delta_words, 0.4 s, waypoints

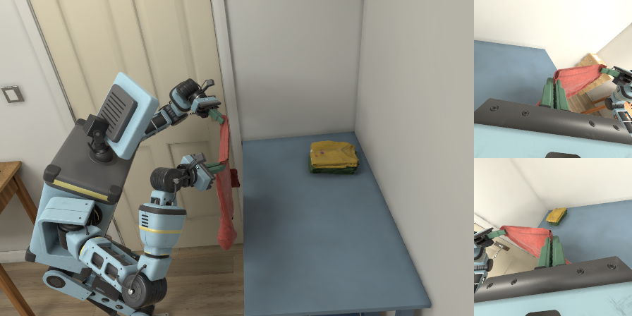R -135 745 1025, 66 35 67, 58 33 -74, 2. L -137 749 1327, 64 36 -68, -60 -32 -73, 3. Base. Camera 1157, -6 57 82, 99 11 0

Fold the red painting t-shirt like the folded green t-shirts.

R left 2 down 26 tipright 1 close 2 L left 2 down 25 away 1 tipright 1 close 3 B500500500
